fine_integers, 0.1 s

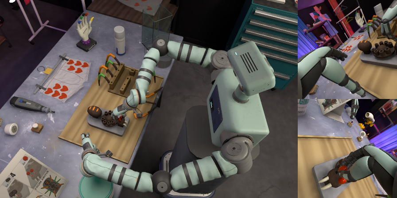R 524 -28 1095, 1 0 -100, 98 19 1, 10, tips 13 27 104, 20 49 105, 6 50 105. L 635 126 1126, -5 -40 -92, -62 73 -28, 81, tips 13 10 103, 18 -89 104, 3 -90 105. Base. Camera 401 546 2173, -2 -55 -83, -100 -3 5
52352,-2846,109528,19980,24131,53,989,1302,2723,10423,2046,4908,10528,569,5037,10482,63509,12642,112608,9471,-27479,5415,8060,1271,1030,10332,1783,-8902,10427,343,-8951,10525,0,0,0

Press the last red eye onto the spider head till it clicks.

52310,-2908,109528,19984,24141,68,0,1390,3743,10137,1917,4329,10339,538,4555,10288,63496,12630,112616,9470,-27487,5421,8060,1269,1029,10332,1784,-8900,10427,343,-8949,10526,1,20,0
